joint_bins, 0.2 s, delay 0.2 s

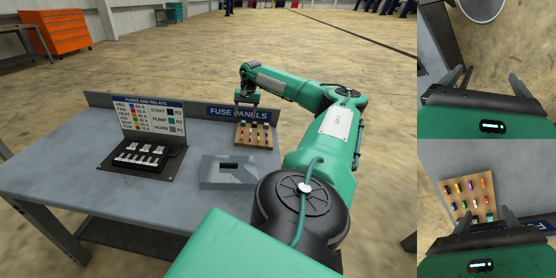R joints 88 99 -87 73 -90 90 -135, 360 -827 130, 0 0 -100, 94 33 0, 70. L joints 127 39 -97 108 -57 97 -111, 479 147 372, 0 0 -100, 0 100 0, 110. Torso joints 621. Base. Head -58 37. Camera 99 -76 576, 42 -68 -61, -85 -53 0

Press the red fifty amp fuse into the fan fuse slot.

122 127 121 126 133 117 126 53 128 128 128 128 128 128 128 255 128 128 128 128 128 128
